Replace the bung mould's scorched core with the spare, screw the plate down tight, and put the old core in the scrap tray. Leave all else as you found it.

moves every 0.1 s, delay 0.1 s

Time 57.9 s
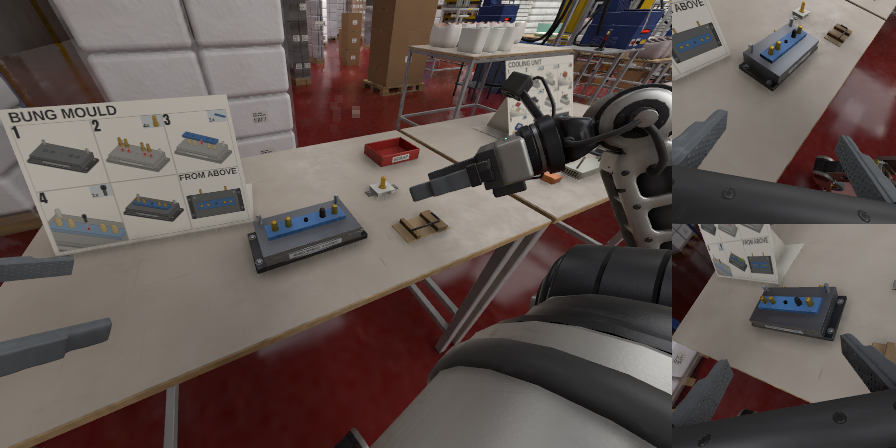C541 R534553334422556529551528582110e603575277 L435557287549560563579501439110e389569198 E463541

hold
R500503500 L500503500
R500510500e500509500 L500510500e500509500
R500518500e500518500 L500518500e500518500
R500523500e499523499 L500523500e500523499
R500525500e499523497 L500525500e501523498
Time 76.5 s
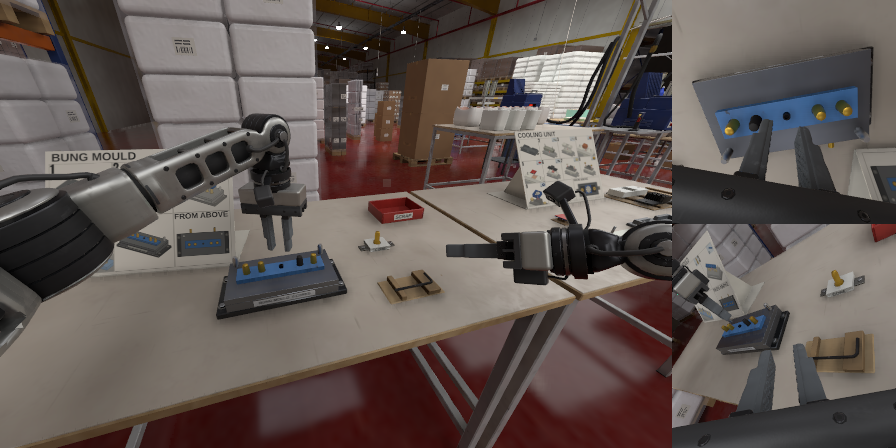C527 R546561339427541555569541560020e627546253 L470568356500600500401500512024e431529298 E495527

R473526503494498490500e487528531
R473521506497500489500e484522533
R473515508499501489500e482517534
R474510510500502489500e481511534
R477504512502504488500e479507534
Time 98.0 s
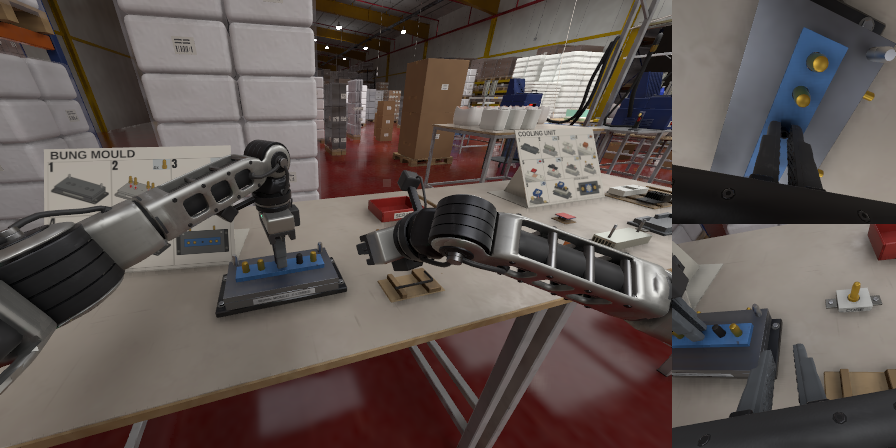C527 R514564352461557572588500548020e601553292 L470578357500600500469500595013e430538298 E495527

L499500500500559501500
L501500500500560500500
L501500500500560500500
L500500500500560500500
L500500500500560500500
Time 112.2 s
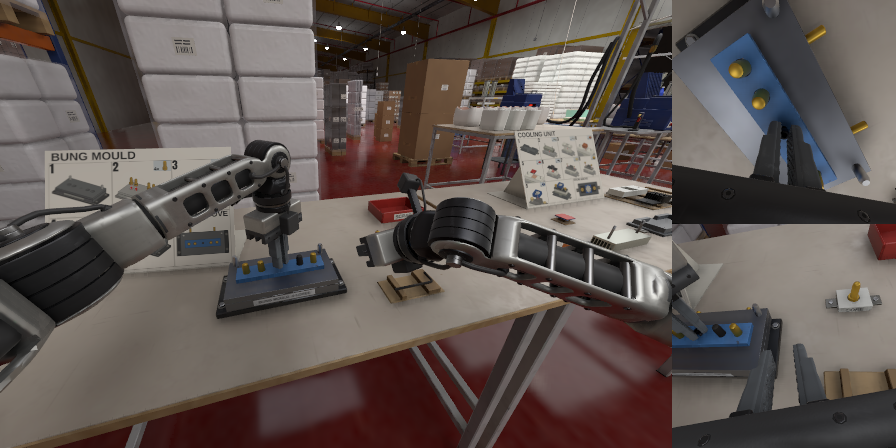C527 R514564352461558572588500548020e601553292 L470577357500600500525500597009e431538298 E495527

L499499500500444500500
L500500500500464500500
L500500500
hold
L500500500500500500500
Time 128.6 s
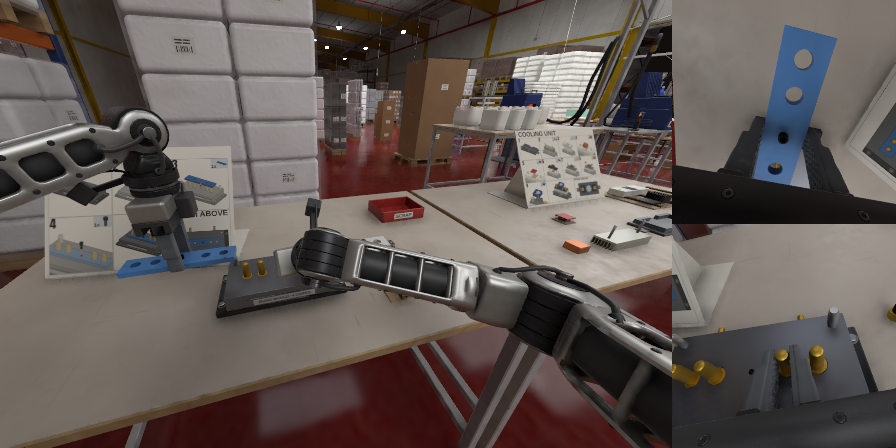C527 R479578361470557576593500536013e565558306 L430565340500600500472500596040e395528279 E495527

hold
R500501500500500500510
R500501500500500500508
hold
hold
R502497496
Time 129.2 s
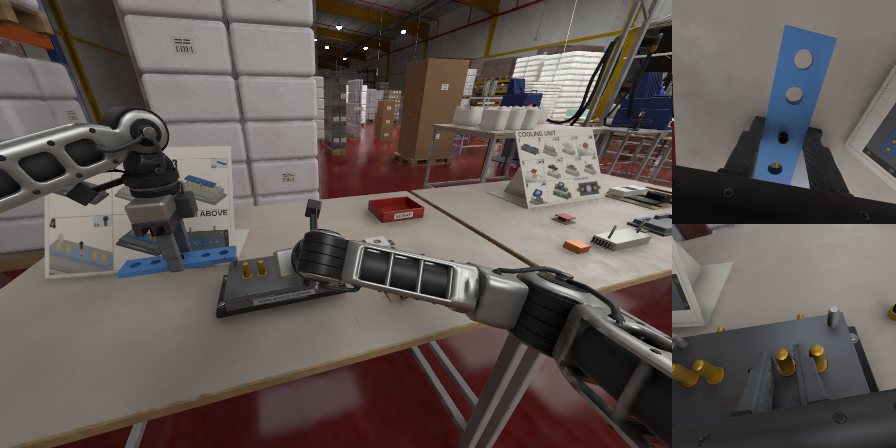C527 R479578361470557576593500536021e565559306 L430565340500600500472500596040e395528279 E495527

R504492490
R507486483 L507498503
R510483477 L519498508
R518483477 L533498513
R529485480498500499500 L543498517
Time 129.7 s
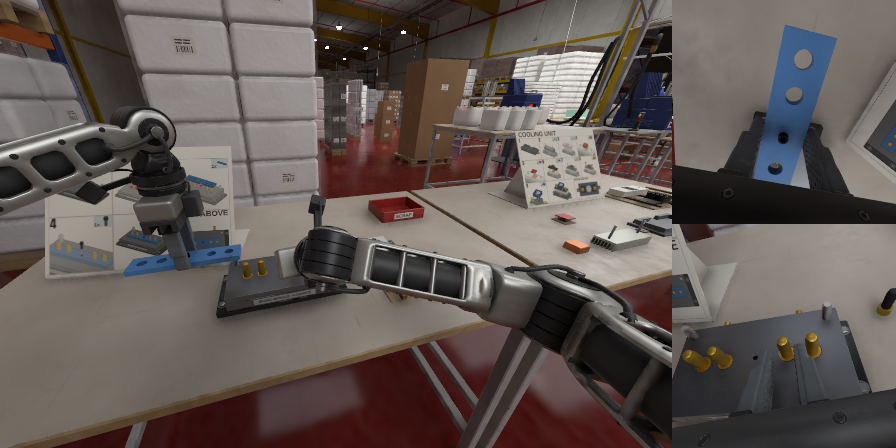C527 R482572353470557576593500536021e570557306 L436565343500600500472500596040e401527284 E495527

R540489484497500499500 L549498520
R548492488497500499500e544492486 L551499521
R552495490497501499497e549492481 L550499520
R552495492497500499500e549492476 L548500519
R552496492497500499500e546492472 L538505515
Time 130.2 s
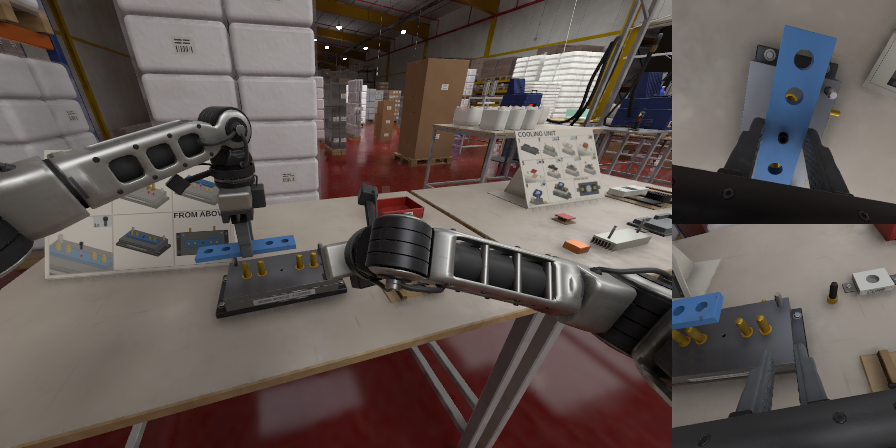C527 R506567346471561574593500536021e593553298 L461565353500600500472500596040e425525296 E495527

R552496491497500498500e545490468 L521513508
R552495491497500498500 L506518503
R552495491496500499500 L500517501
R545496492 L500515500
R532497494498500499500 L500513499
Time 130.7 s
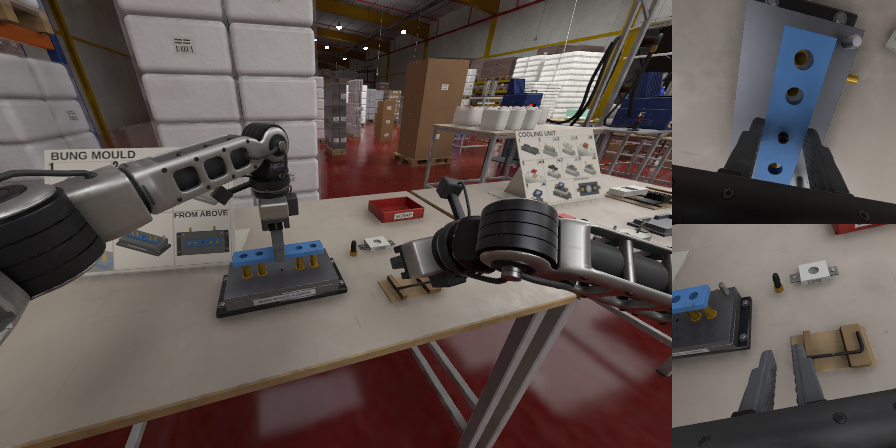C527 R534565341472566570593500536018e616547278 L470573357500600500472500596040e430529297 E495527

R518498497 L499513500
R507499499 L499513500
L500510500
L500506500
L500503500
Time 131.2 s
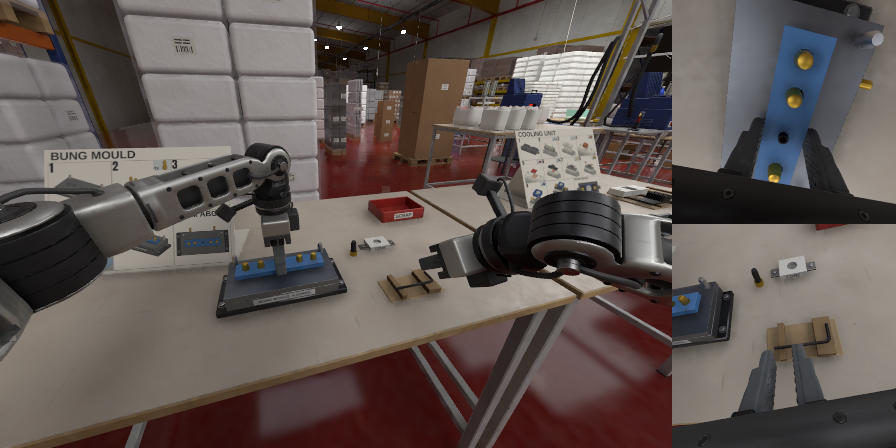C527 R540564340473567569593500536018e619546274 L469580357500600500472500596040e429533297 E495527

hold
hold
L500500499500500500510
hold
hold
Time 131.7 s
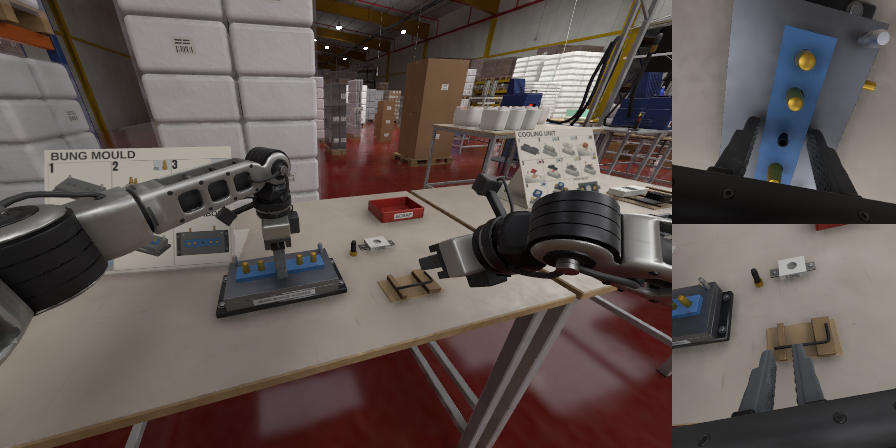C527 R540564340473567570593500536018e619546274 L469581357500600500472500596050e429533297 E495527

hold
L500500500
L500495500
L501490500500500500496
L501492500
hold
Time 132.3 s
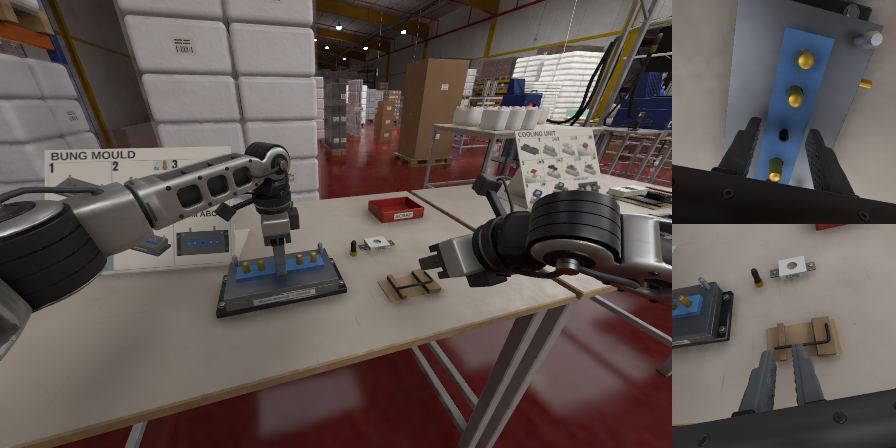C527 R540564340473567570593500536018e619546274 L470578357500600500472500596046e429532297 E495527

hold
L500500501500500500460
L500500500500500500460
L500500500500500500483
hold
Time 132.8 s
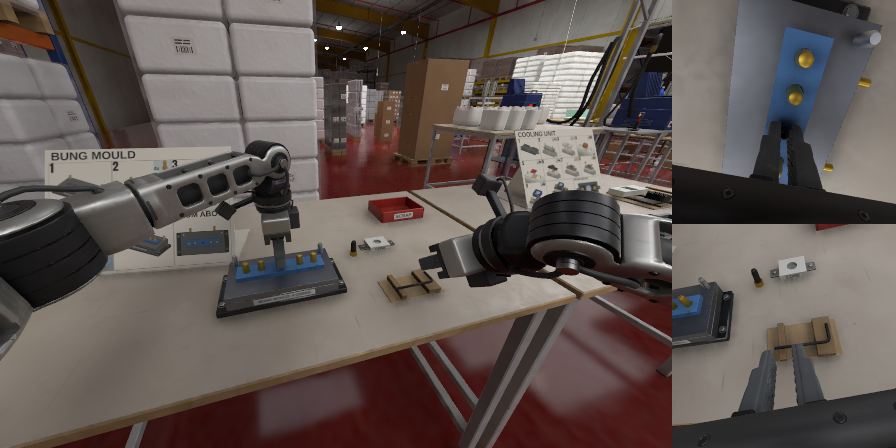C527 R540564340473567570593500536018e619546274 L470578357500600500472500596008e429532298 E495527

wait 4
L500500500500524500500
L500500500500548500500
L500500500500558500500
L500500501500558500500
L499500501500558500500
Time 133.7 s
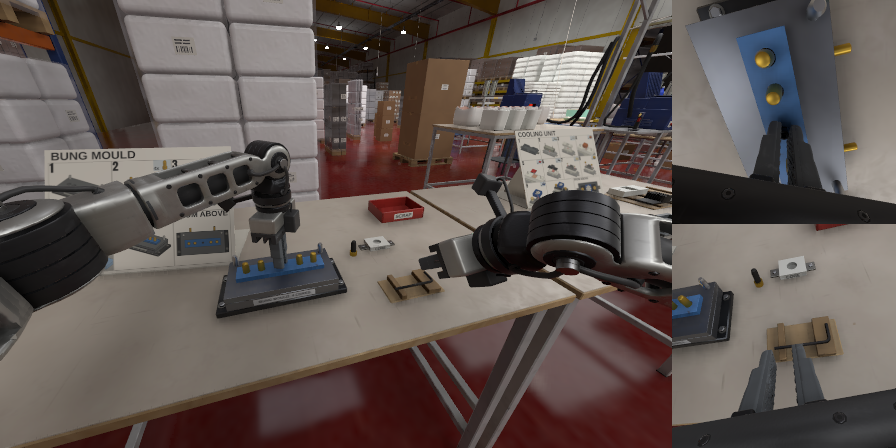C527 R540564340473567570593500536018e619546274 L470578357500600500537500593008e430532298 E495527

L499500501501558500500
L499500501501559500500
L500500501501559500500
L500500501501558500500
L500500501501558500500
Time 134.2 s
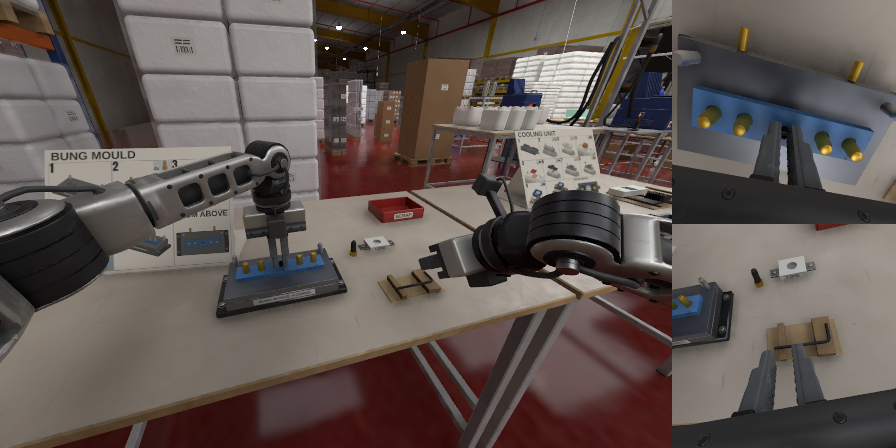C527 R540564340473567570593500536018e619546274 L470578357500600500599500510008e430532298 E495527

L499500501500559500500
L499500501500559500500
L500500501501558500500
L500500501501558500500
L500500501500559500500
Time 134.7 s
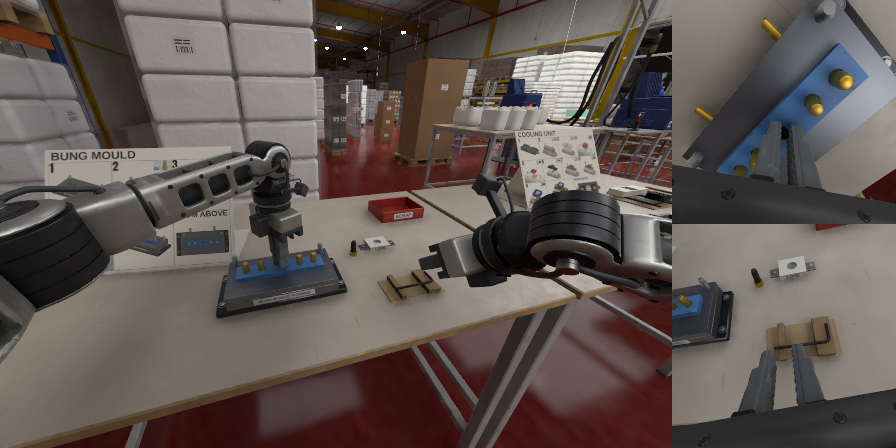C527 R540564340473567570593500536018e619546274 L470578357500600500556500417008e430532298 E495527

L500500501500559500500
L500500501501558500500
L500500500501558500500
L500500500500559500500
L500500501500559500500
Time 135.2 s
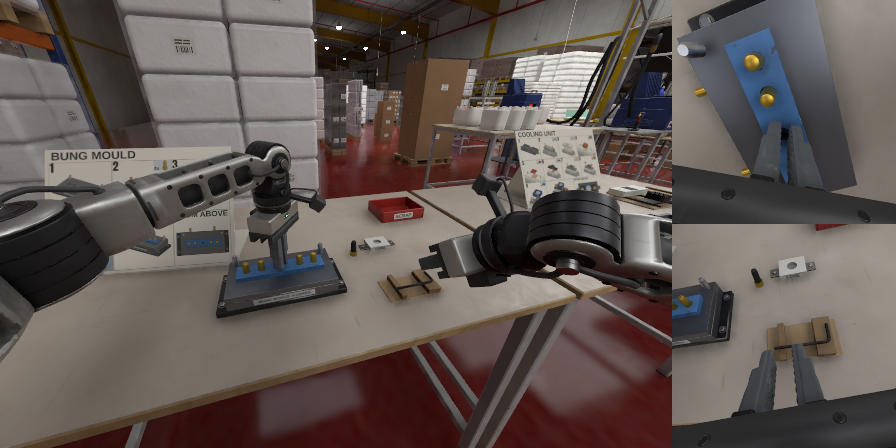C527 R540564340473567570593500536018e619546274 L470578357500600500453500412008e429532298 E495527

L500500501500558500500
L500500501500558500500
L500500500500559500500
L500500500500555500500
L500500500500534500500
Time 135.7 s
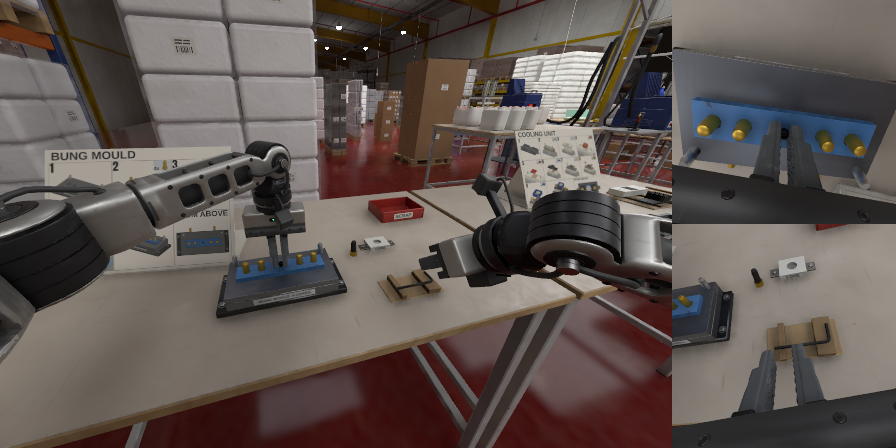C527 R540564340473567570593500536018e619546274 L470578357500600500400500500008e430532298 E495527

L500500501500513500500
hold
hold
L500500500501476500510
L500500500501452500509
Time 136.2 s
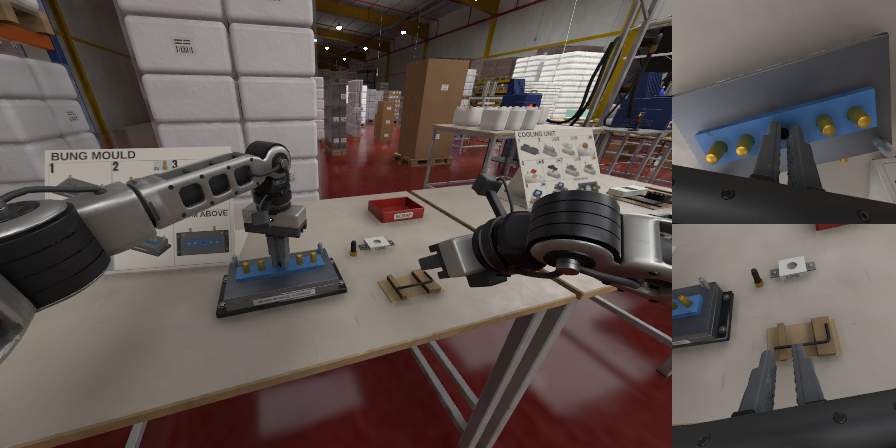C527 R540564340473567570593500536018e619546274 L470578357500600500402500518013e430532298 E495527

L499500500500443500500
L500500500500443500500
L500500500500443500500
L500500500500443499500
L500500500500443499500
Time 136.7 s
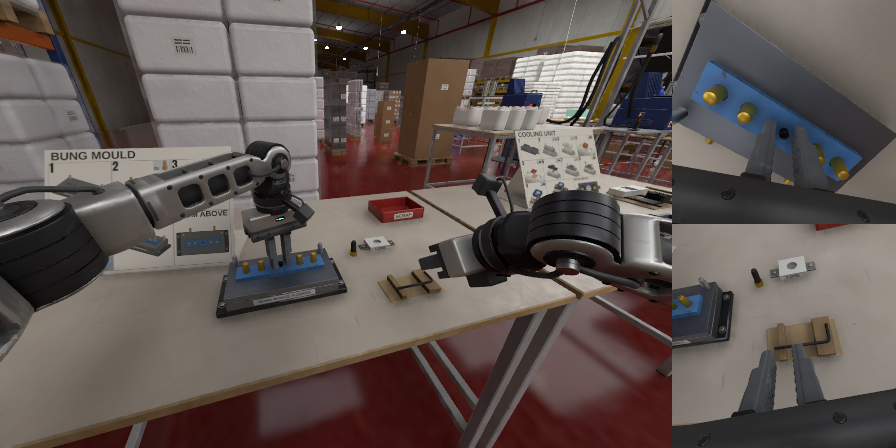C527 R540564340473567570593500536018e619546274 L469578357500600500435500424017e429532297 E495527

L500500500500442500500
L500500500500442500500
L500500500500443500500
L500500500500443500500
L500500500500443500500
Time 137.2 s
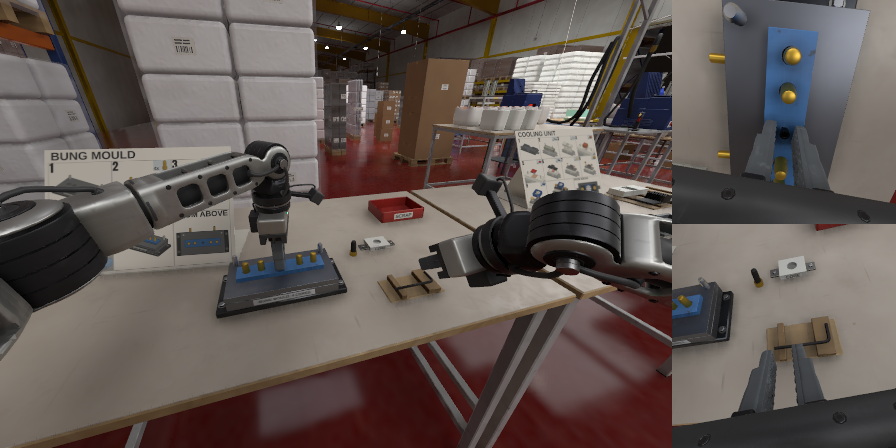C527 R540564340473567570593500536018e619546274 L469578357500600500535500406017e429532298 E495527

L500500500500443500500
L500500500500443499500
L500500500500443499500
L500500500500443500500
L500500500499443500500
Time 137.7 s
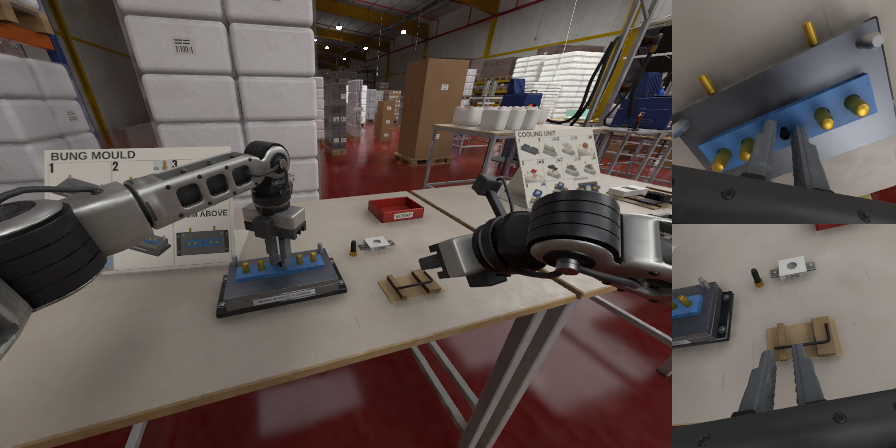C527 R540564340473567570593500536018e619546274 L469578357500600500599500485017e429532297 E495527

L500500500500443500500
L500500500500442500500
L500500500500442500500
L500500500500443500500
L500500500500443500500
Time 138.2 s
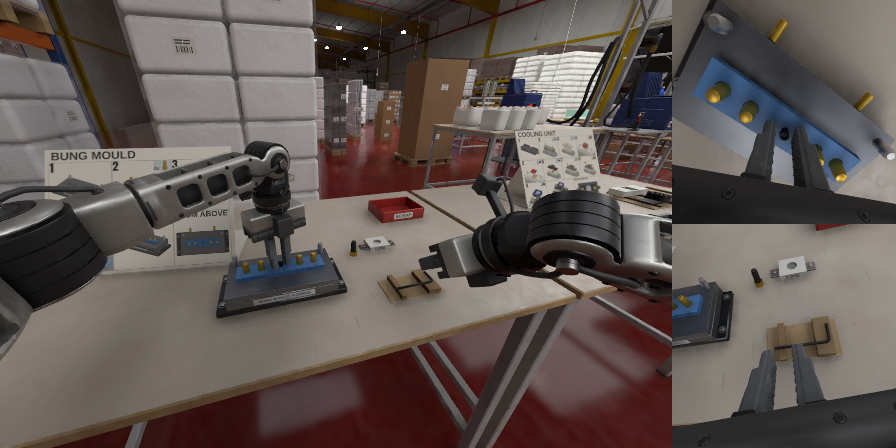C527 R540564340473567570593500536018e619546274 L470578357500600500561500579017e429532297 E495527

L500500500500443500500
L500500500499451500482
L500500500500490500500
L500500500500532500500
L500500501500553500500
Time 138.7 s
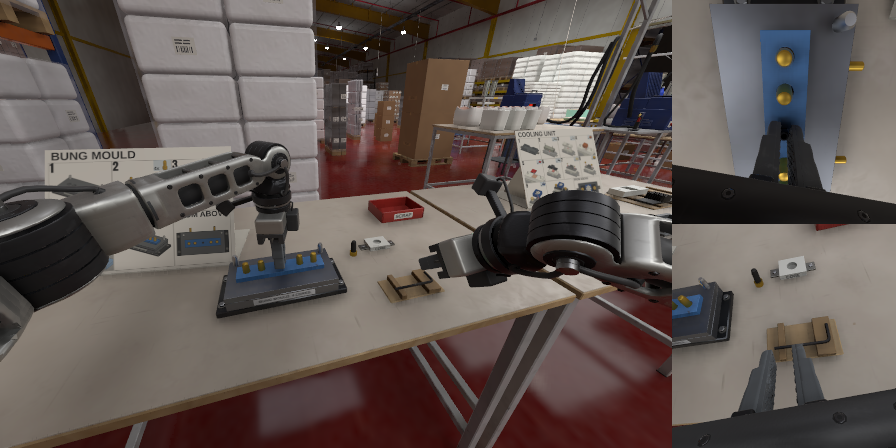C527 R540564340473567570593500536018e619546274 L469579357500600500507500600009e429532298 E495527

L500500500500557500500
L500500500500557500500
L500500500500558500500
L500500500500558500500
L500500500500557500500
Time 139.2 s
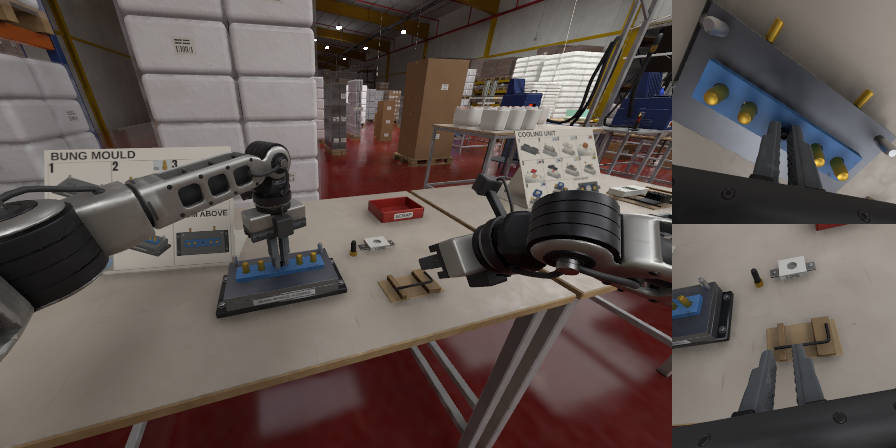C527 R540564340473567570593500536018e619546274 L470579357500600500590500543009e430532298 E495527

L500500500500557500500
L500499500500557500500
L500499500500557500500
L499500500500557500500
L499499500500557500500
